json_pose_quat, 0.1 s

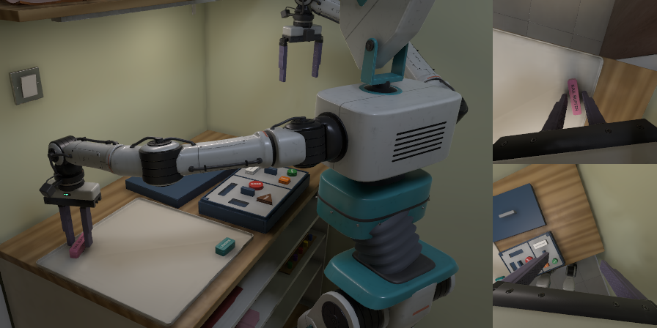R 540 -119 1147, 0 0 -100, 0 -100 0, 128. L 397 683 828, 0 0 -100, 61 79 0, 37. Base. Camera -666 833 1523, 77 -48 -42, -52 -85 2
{"right": {"position": [0.540, -0.119, 1.147], "rotation": [0.000, -1.000, 0.000, 0.000], "gripper": 0.128}, "left": {"position": [0.397, 0.683, 0.828], "rotation": [0.001, -0.320, -0.947, -0.001], "gripper": 0.037}, "base": [0.000, 0.000, 0.000]}

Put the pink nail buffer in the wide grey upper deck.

{"left": {"gripper": 0.017}}
